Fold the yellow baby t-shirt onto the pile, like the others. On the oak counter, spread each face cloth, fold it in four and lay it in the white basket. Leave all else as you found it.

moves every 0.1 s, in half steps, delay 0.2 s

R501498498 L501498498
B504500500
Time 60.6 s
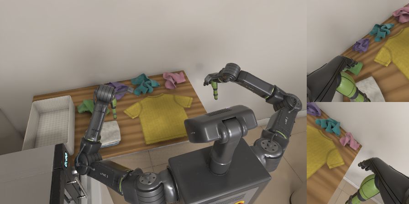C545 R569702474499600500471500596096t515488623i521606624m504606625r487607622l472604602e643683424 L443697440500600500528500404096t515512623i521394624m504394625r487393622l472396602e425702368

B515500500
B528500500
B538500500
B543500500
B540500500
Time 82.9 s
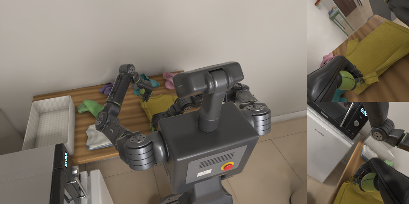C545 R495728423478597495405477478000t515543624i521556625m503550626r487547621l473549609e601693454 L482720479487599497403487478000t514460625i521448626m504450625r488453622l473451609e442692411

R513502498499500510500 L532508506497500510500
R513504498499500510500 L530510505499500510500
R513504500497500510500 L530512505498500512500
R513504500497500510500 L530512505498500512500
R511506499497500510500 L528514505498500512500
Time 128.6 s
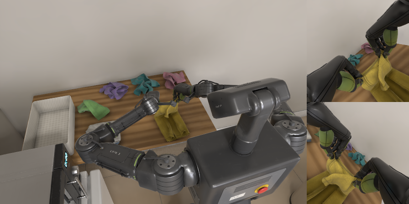C545 R522708463475595517437470572000t514539624i518553626m504552626r487547622l472549609e626679439 L498709454508595530499530405000t514462624i519448626m504449624r488453622l472451609e435673366

hold
R501498498
hold
L503498499
hold
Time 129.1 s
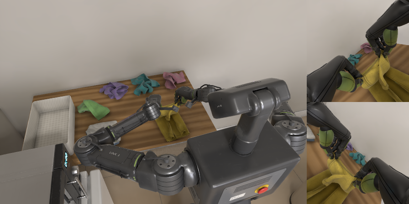C545 R523709459474595519437468571000t514539624i518553626m504552626r487547622l472549609e628680438 L499710450507595532499532405000t514462624i519448626m504449624r488453622l472451609e434674364

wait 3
L501498498
R499500497 L497498497 B500499500
R493500496 L493498496 B500496500
R489498494 L489498494 B500493500
R487496494 L485498493 B500491500
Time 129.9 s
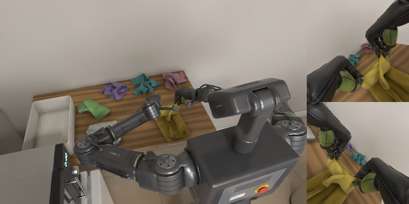C545 R523709459474595519437468571000t514539624i518553626m504552626r487547622l472549609e628680438 L499710450507595531499532405000t514462624i519448626m504449624r488453622l472451609e434674364

R483498493 L483498493 B500489500
R478498491 L478498491 B500487500
R476498490 L476498490 B500485500
R476498490 L476496490 B500485500
R478498491 L476496490 B500486500
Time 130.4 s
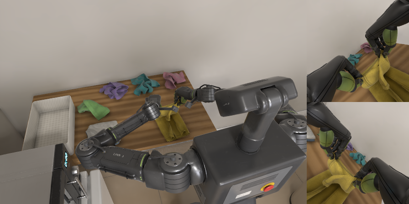C545 R523710459474595519437469571000t514539624i518553626m504552626r487547622l472549609e628681440 L499710450507595531499532405000t514462624i519448626m504449624r488453622l472451609e437673360

R478498491 L478498491 B500487500
R480498491 L480498491 B500489500
R483498493 L483498493 B500491500
R487498494 L485498493 B500493499
R493498496 L493498496 B500495500
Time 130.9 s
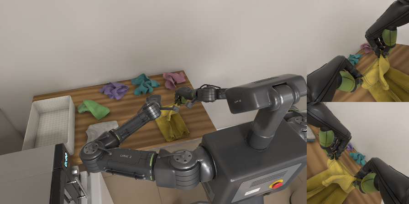C545 R523710459474595519437469571000t514539624i518553626m504552626r487547622l472549609e627682443 L499710450507595531499532405000t514462624i519448626m504449624r488453622l472451609e442672356

hold
hold
hold
hold
hold
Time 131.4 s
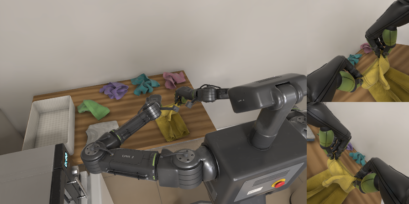C545 R523710459474595519437469571000t514539624i518553626m504552626r487547622l472549609e627682444 L499710450507595531499532405000t514462624i519448626m504449624r488453622l472451609e443671354

hold
hold
hold
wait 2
R507502485502500501500 L507502485502500501500
R511506472506500502500 L510508470506500502500
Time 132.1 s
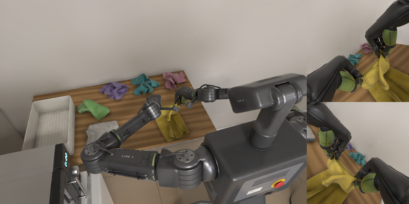C545 R523710459474595519437469571000t514539624i518553626m504552626r487547622l472549609e627682444 L499710450507595531499532405000t514462624i519448626m504449624r488453622l472451609e443671354

R515510467508500502500 L511510466508500502500
R515512467506500502500 L512510468505500504500
R512512470506500502500 L512512470505500504500
R511516472506500502500 L511516472506500502500
R512518475506500502500 L511518474504500501500
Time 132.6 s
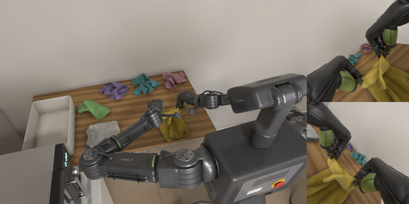C545 R525712453473593523438465570000t514539624i518553626m504552626r487547622l472549609e629686442 L501713444506593535498536407000t514462624i519448626m504449624r488453622l472451609e442673350

R512518475504500501500 L511518474504500501500
R512520475504500501500 L511520474505500504500
R510524476506500502500e506516494 L512522476505500504500
R509524478506500502500 L511524478506500502500
R511524478506500502500 L509524478506500502500
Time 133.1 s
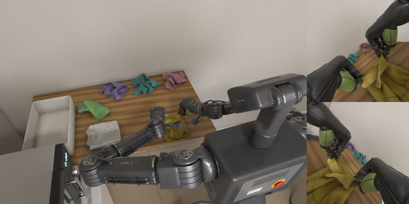C545 R528717446472592527438461568000t514539624i518553626m504552626r487547622l472549609e630692440 L503718437504592540497540408000t514462624i519448626m504448624r488453622l472451609e442676345

R511524478505498504500 L509526478506500502500
R509524478505498504500 L509526480506500502500
R509526480506500502500 L511526480505500504500
R508524482506500502500 L508524482505500504500
R507514490504500501500 L506514489504500501500
